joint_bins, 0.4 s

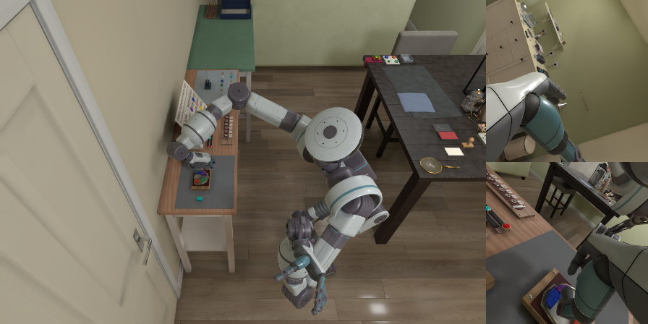R joints -32 139 58 84 129 -109 -147, 705 -309 58, -2 -1 -100, -100 -7 3, 15, tips 24 33 133, 26 83 135, 9 54 93. L joints 76 24 9 142 -53 -99 103, 523 554 418, 77 62 17, 61 -79 11, 119, tips 21 13 152, 30 -130 154, 6 -130 154. Torso joints 290. Base. Camera 768 845 1434, -16 -63 -76, -97 25 -1

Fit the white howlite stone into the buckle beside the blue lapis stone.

144 95 123 135 140 143 172 33 128 128 128 128 128 128 128 128 128 128 128 128 128 128 128 128 255 128 128 128 128 128 128 128 128 128 128 128 128 128
